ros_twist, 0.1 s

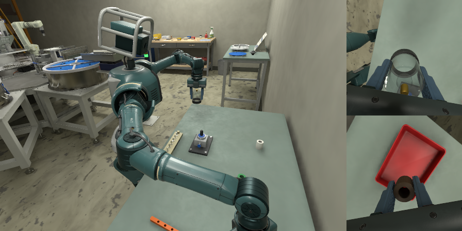R 365 -730 108, 8 -17 -98, -91 -41 0, 32. L 380 122 177, 0 0 -100, 95 -32 0, 54. Base. Camera 194 -926 645, 3 87 -49, 100 -6 -5

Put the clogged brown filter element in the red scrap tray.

right_twist: {linear: {x: -0.002, y: -0.018, z: -0.067}, angular: {x: 0.00, y: 0.00, z: 0.00}}
right_gripper: {position: 0.000}
left_twist: {linear: {x: 0.000, y: 0.000, z: 0.000}, angular: {x: 0.00, y: 0.00, z: 0.00}}
left_gripper: {position: 0.044}
cmd_vel: {linear: {x: 0.000, y: 0.000}, angular: {z: 0.00}}
